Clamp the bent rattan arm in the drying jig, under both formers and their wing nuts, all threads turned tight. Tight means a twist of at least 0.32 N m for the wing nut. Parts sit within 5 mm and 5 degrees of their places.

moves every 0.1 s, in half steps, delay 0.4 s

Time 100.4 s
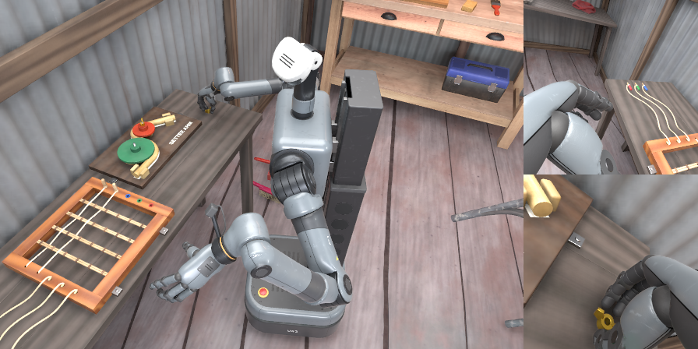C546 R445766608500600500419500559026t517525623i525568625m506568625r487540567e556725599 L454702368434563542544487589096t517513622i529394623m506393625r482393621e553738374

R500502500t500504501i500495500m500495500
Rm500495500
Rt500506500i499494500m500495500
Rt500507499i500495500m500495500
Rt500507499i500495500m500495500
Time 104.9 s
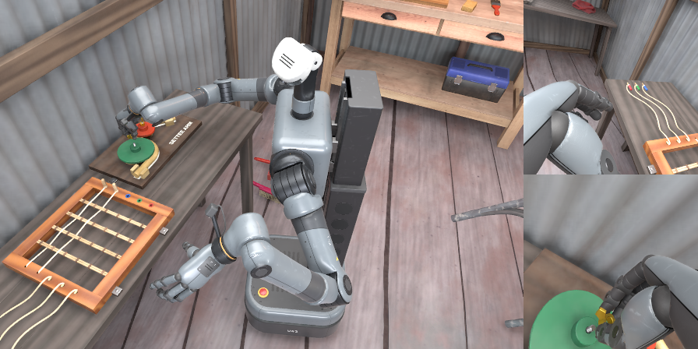C546 R382737529500600500418500557010t517532624i525558624m506559625r486543557e471716570 L454702368434563542544487589096t517513622i529394623m506393625r482393621e553738373

R498524501
R500516500
R500510500
R500508500
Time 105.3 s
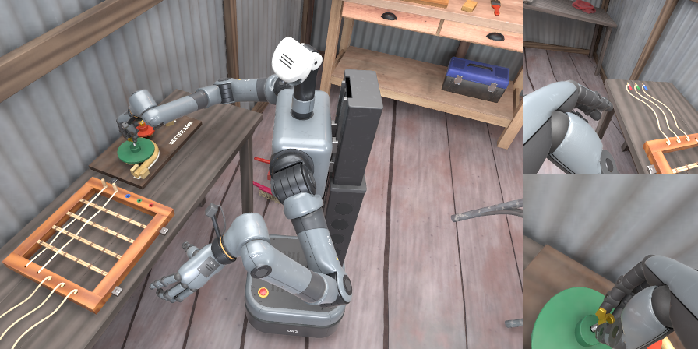C546 R382741529500600500418500557010t517532624i525558624m506559624r486543557e472717570 L454702368434563542544487589096t517513622i529394623m506393625r482393621e553738373

hold
hold
hold
R500504500
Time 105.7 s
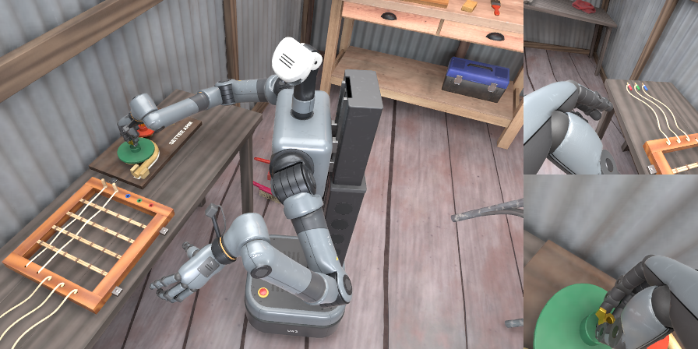C546 R382745529500600500418500557010t517532624i525558624m506559624r486543557e473718570 L454702368434563542544487589096t517513622i529394623m506393625r482393621e553738373

R500506500
R501506502
R501504502
hold
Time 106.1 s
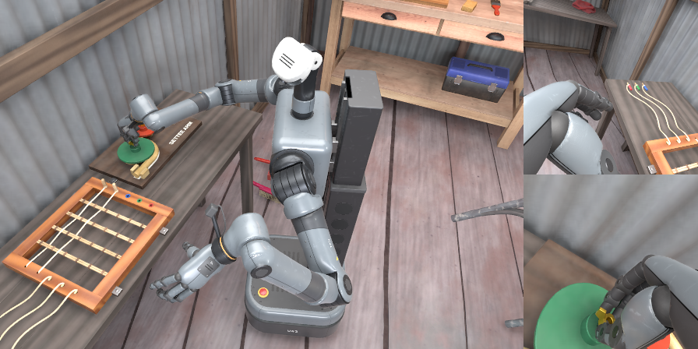C546 R382745529500600500418500557010t517532624i525558624m506559624r486543557e473718570 L454702368434563542544487589096t517513622i529394623m506393625r482393621e553738373

R500502500
hold
hold
R501502502t500504499i500499500m500498499
R502502503t500499500i500500501m500499500
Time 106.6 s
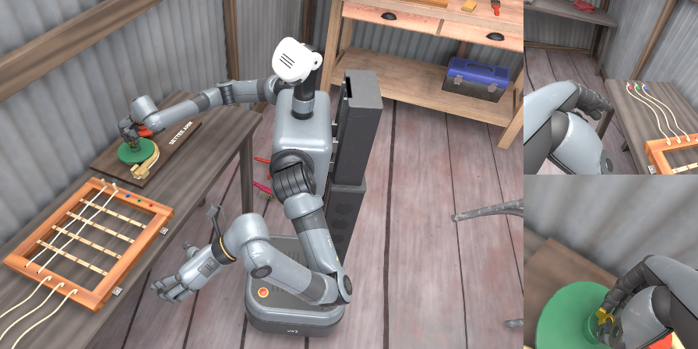C546 R382746529500600500418500557010t517532624i525558624m506559624r486543557e473719570 L454702368434563542544487589096t517513622i529394623m506393625r482393621e553738373

R503502500i500501500m500501500
R498502497t500498500i500501500m500502500
R486502491t500498500i500502499m500503500
R472500489t500497500i500503500m500503500
R459498498500496500500t500493500i501510500m500509500r500499504
R454496512498492501500t500490500i501512500m500511500r500499505
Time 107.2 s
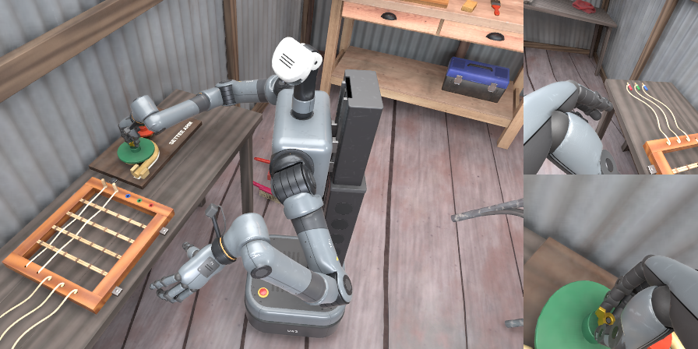C546 R382746529500600500418500557012t517530624i525559625m506559625r486543557e473719570 L454702368434563542544487589096t517513622i529394623m506393625r482393621e553738373

R461496524498490501500t500492499r500499505
R473498530500490503500t501496499r500499505
R489500536501490502500r500499505
R503502538500490500500r500499504
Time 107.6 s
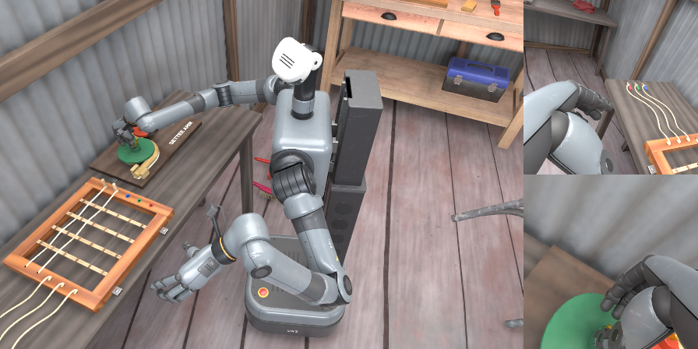C546 R377747528501600500417500556022t516525624i525563625m506564624r486543557e470717566 L454702368434563542544487589096t517513622i529394623m506393625r482393621e553738373

R517500532500488500500t499503500e521500539
R528500524500488500500t498503500e524500542
R537502510500488500500t497502500
R540502493500488500500
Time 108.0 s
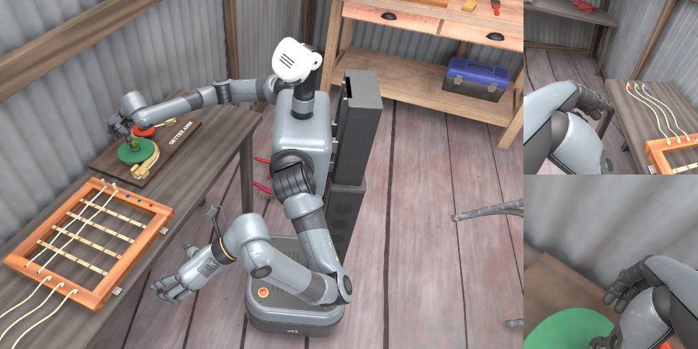C546 R371746534500600500413500549040t518516623i526573624m506573625r487541565e470716567 L454702368434563542544487589096t517513622i529394623m506393625r482393621e553738373

R533500478500490500500
R522500466500490500500t499499500
R507500460500490500500
R493500458499488498500t500498501
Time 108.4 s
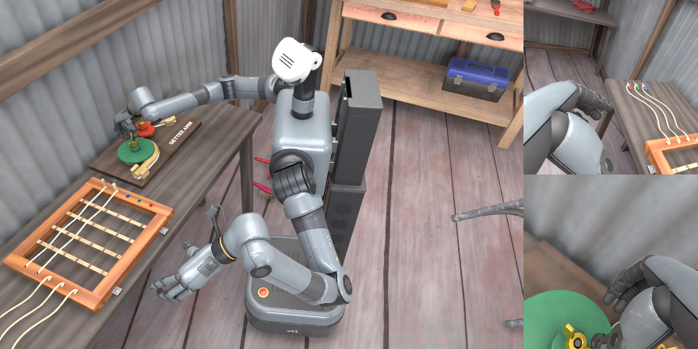C546 R377747538500600500409500541036t517521623i526573624m506573625r487540566e475716575 L454702368434563542544487589096t517513622i529394623m506393625r482393621e553738373

R480500463499488498500t501498501
R470500473500490500500
R463500488500490500500t503501500
R461500501498490501500
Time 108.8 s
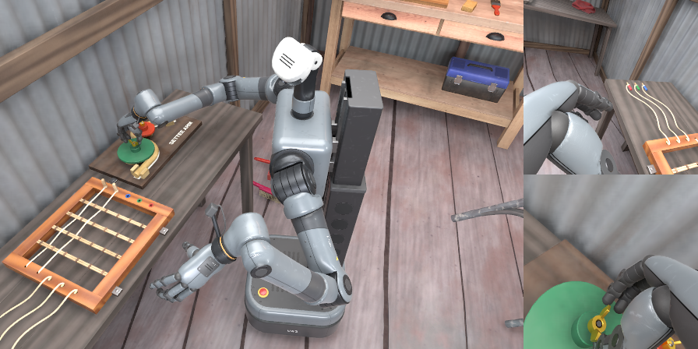C546 R380747531500600500406500534035t515521623i526573624m506573625r487540566e477718576 L454702368434563542544487589096t517513622i529394623m506393625r482393621e553738373

R467500520500490503500t503503500
R477502530501490502500t502504500
R492502536500490500500t501505500
R505500536500490500500
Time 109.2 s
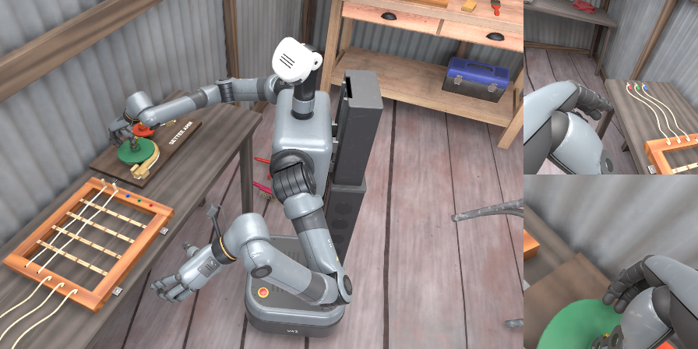C546 R374747527501600500403501526040t516516624i526573624m506573625r487540566e472716571 L454702368434563542544487589096t517513622i529394623m506393625r482393621e553738373

R520500533500490500500t498503499
R532502523500488500500e528500541
R539504509500488500500t497500499
R538502491500490500500t497498500
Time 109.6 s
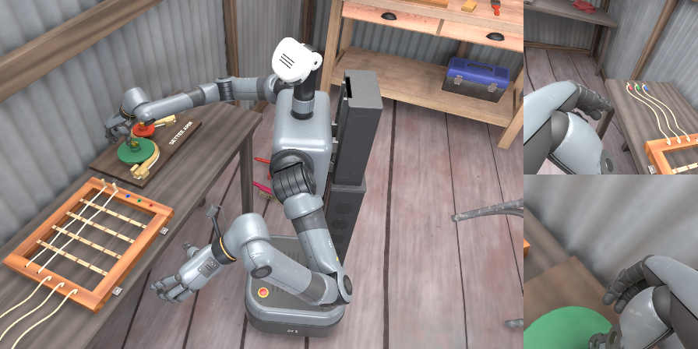C546 R370747532500600500402500518037t519520624i526573624m506573625r487540566e472715572 L454702368434563542544487589096t517513622i529394623m506393625r482393621e553738373

R531502474500490500500t498497500
R521500464500488500500t499496500
R507500460499488498500t500495501
R495500459499490498500
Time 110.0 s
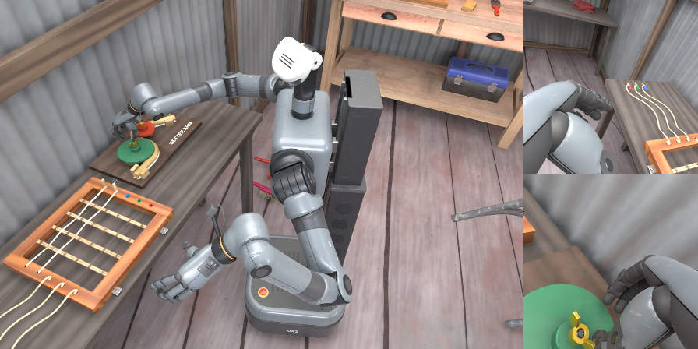C546 R377747536500600501401500510032t517524623i526573624m506573625r487540566e477715579 L454702368434563542544487589096t517513622i529394623m506393625r482393621e553738373

R481500464498490501500t501497501
R470500473498490501500t502499500
R462500489500490500500t503501500 L502500499
R461500504500488500500t503503500
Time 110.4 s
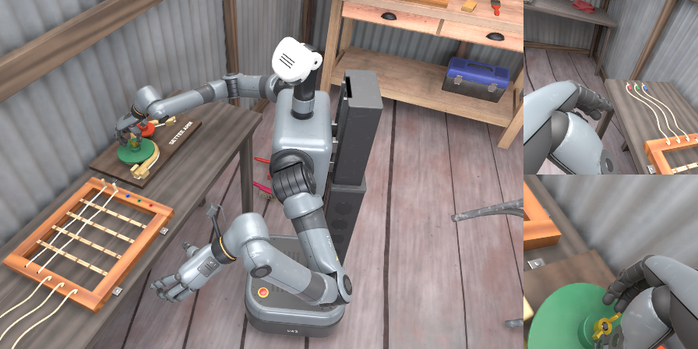C546 R380747529500600500400500502036t515520623i526573624m506573625r487540566e479717580 L454702368434563542544487589096t517513622i529394623m506393625r482393621e553738373

R470500520500490500500t502505500 L498500501
R478498531498490501500t501505499
R493500538498490501500t500505499
R509500538501490502500t499504499
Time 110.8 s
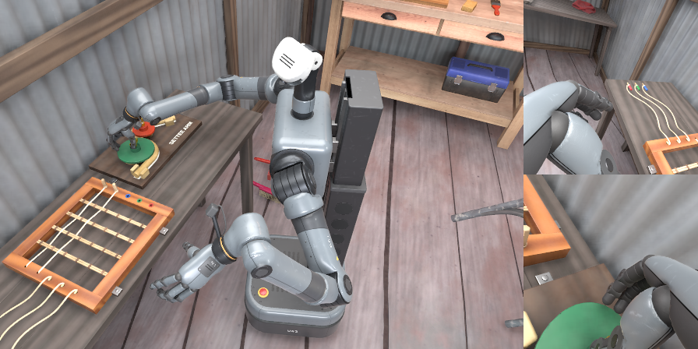C546 R374747524500600500400500495041t516515624i526573624m506573625r487540566e474716574 L454702368434563542544487589096t517513622i529394623m506393625r482393621e553738373

R523502530501490502500t498502500
R533504520500488500500
R539504506499488498500t498498500
R540502490499490498500e522500526
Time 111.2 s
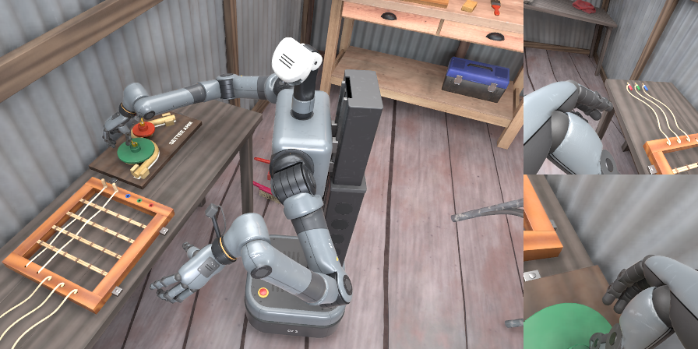C546 R370747530500600500401500486036t519521623i526573624m506573625r487540566e473714574 L454702368434563542544487589096t517513622i529394623m506393625r482393621e553738373

R532500476500490500500t499496501
R521500464500488500500t499496501
R508502457500488500500t500496501
R493500458500490500500
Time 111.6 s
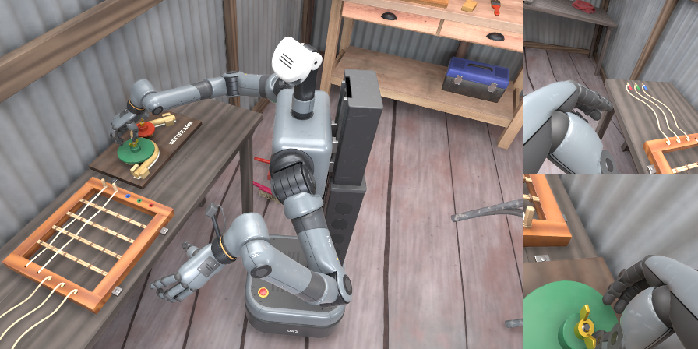C546 R377747533500600500402500478033t517523623i526573624m506573625r487540566e479715581 L454702368434563542544487589096t517513622i529394623m506393625r482393621e553738373

R478500467500490500500t502499500
R468500474500488500500 L502500499
R463500490500490500500t502503500
R463500508500490500500t502505500
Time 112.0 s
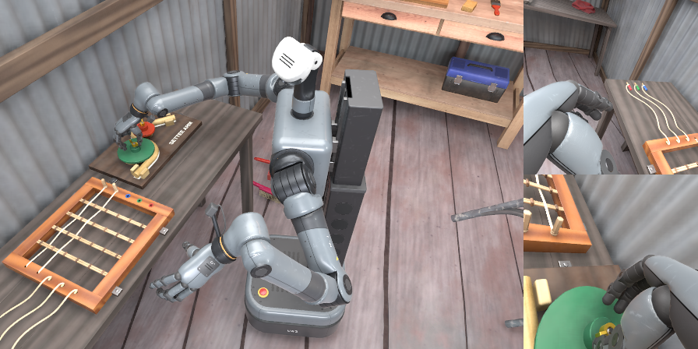C546 R380747527500600500404500471037t515519624i526573624m506573625r487540566e479715581 L454702368434563542544487589096t517513622i529394623m506393625r482393621e553738373

R472500523498490501500 L498500501
R482500533498490501500t500505499
R496500538500490500500t499504499
R508502537500490500500
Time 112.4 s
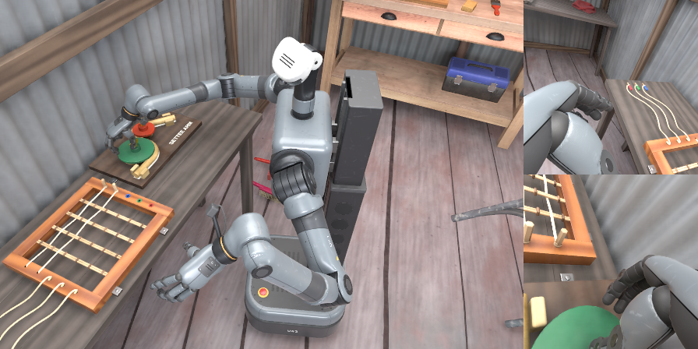C546 R373747522500600500407501463041t517515624i526573624m506573625r487540566e474714575 L455702368434563542544487589096t517513622i529394623m506393625r482393621e553738374

R509504526500494500500t498500500
Rt498499500
Rt498498500
Rt498497500
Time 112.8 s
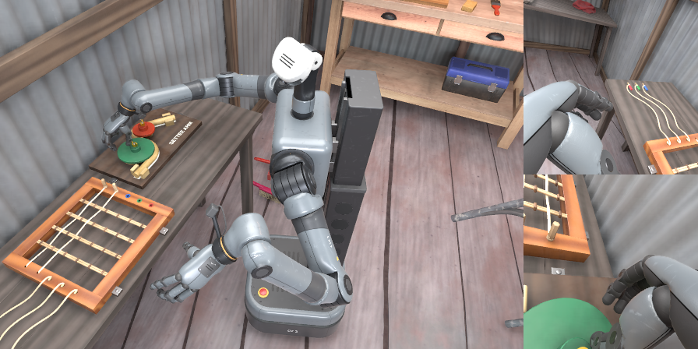C546 R371747528500600500410500455034t519522623i526573624m506573625r487540566e473712575 L454702368434563542544487589096t517513622i529394623m506393625r482393621e553738374

R502502503
R516502508500494500500t498496500
R531502512500490500500
R540502503500490500500t499496501
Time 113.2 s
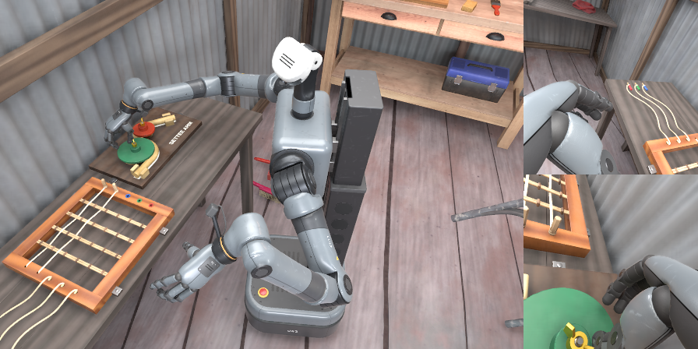C546 R372747530500600500411500454033t517523623i526573624m506573625r487540566e474712577 L454702368434563542544487589096t517513622i529394623m506393625r482393621e553738374

R539500489498490501500t500496501
R531498472498488501500
R520498463500488500500t502499500
R505500459500490500500
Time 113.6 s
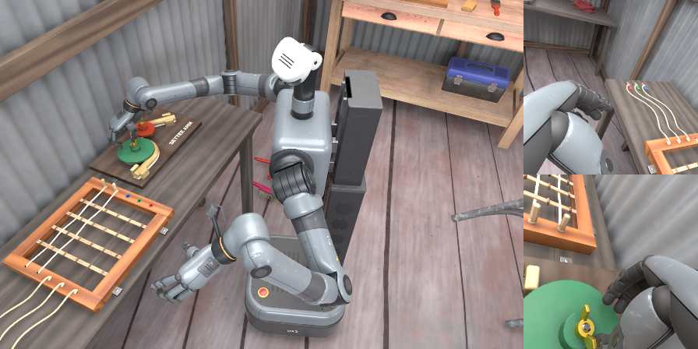C546 R375748531500600500413501451035t516521623i526573624m506573625r487540566e477713579 L454702368434563542544487589096t517513622i529394623m506393625r482393621e553738374

R492500456500490500500t504501500
R479500461500490500500t505503500
R469500468499488498500t507508500 L502502496
R463500480497488500500t509516500
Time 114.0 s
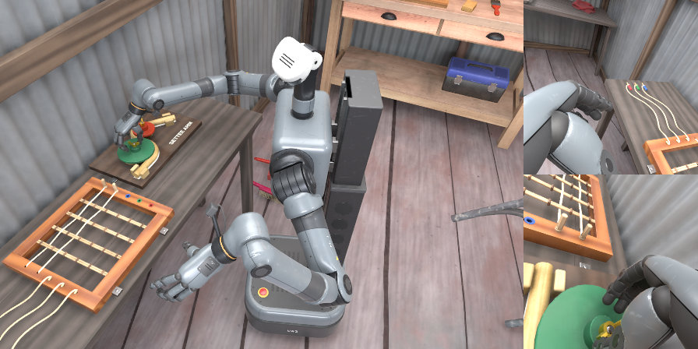C546 R381748526500600500418500443040t513516624i526573624m506573625r487540566e479714582 L454702368434563542544487589096t517513622i529394623m506393625r482393621e553738373

R460500497498490501500t506522500
R464500512500490503500t503529499
R468500524500490503500t500534498
R480500533500488503500t492539497
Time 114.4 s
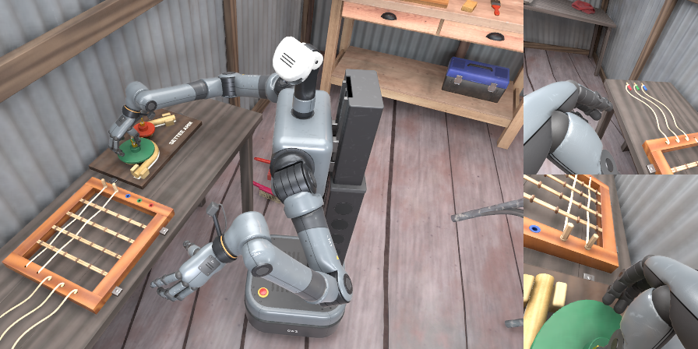C546 R377748521501600501423501436055t516501623i526573624m506573625r487540566e475714576 L455702369434563542544487589096t517513622i529394623m506393625r482393621e553738374

R491500539500488503500t487542496e508490517
R504500539500488503500t483541495 L490502503
R512502533500488503500t481538493
R519504518500488503500t480531492 L489502506
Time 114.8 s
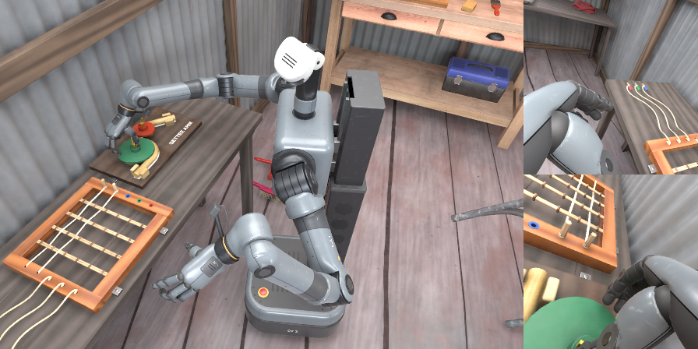C546 R374748524501600500427501431056t534500623i526573624m506573625r487540566e472712572 L456702368434562542544487589096t517513622i529394623m506393625r482393621e553738374

R521504504500488503500t481524492 L489500506
R513502490t484516494
R506500481500496500500t487510496
R499498498t490506497
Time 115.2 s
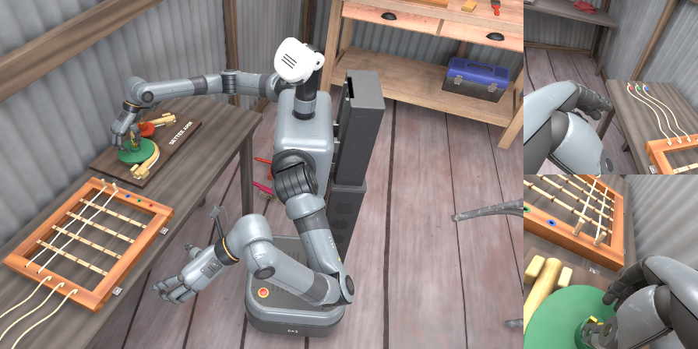C546 R379748527501600500432501426033t532523623i526573624m506573625r487540566e475712578 L456702367434562542544487589096t517513622i529394623m506393625r482393621e554738374

R494496519t493503498 L499504496
R492496523t495500499 L500502497
Rt495495501
Rt495491502
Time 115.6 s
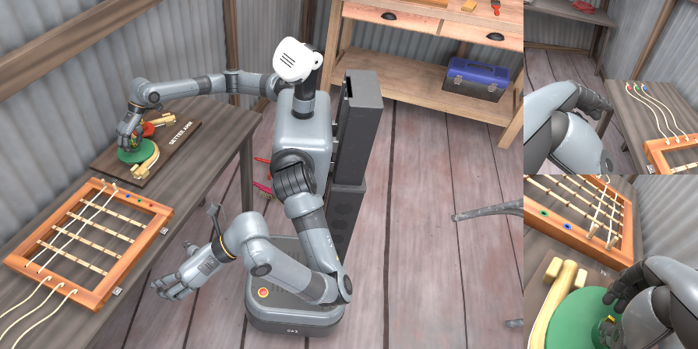C546 R385748526501600500436501423022t514535621i526573624m506573625r487540566e478713581 L454702369434563542544487589096t517513622i529394623m506393625r482393621e553738373

Rt497491501
R497498500t499492501i500499500m500499500
R499486498t505493502
R500476500t507495502
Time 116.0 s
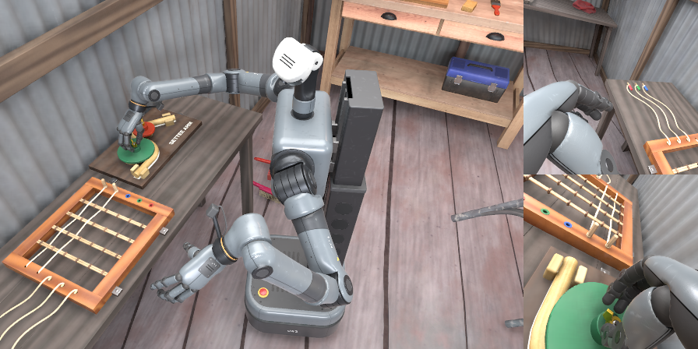C546 R384748528500600500436500423023t512533621i526573624m506573625r487540566e479713582 L455702368434563542544487589096t517513622i529394623m506393625r482393621e553738373

R500472503500508500500
R498474501500518500500
R499484498500528500500
R499494498500534500500
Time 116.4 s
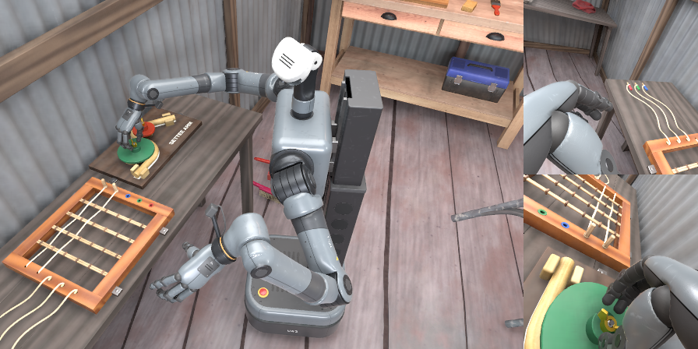C546 R384746529500600500436500423032t512524623i526572624m506572624r487540566e479712582 L454702368434563542544487589096t517513622i529394623m506393625r482393621e553738373

R500500500500534500500
R498500501501534502500
R497500500501534502500e505498506
R499500498500534500500
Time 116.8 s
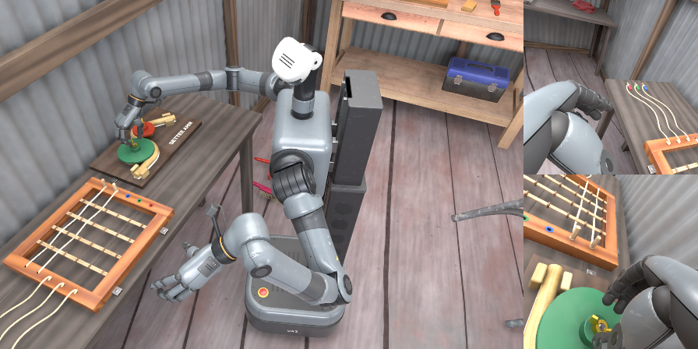C546 R384742529500600500425500434033t517522624i526572624m506572624r487540566e479711583 L454702368434563542544487589096t517513622i529394623m506393625r482393621e553738373

R499500498500536500500
R499504498500534500500
R500512500500526500500
R500522500500518500500
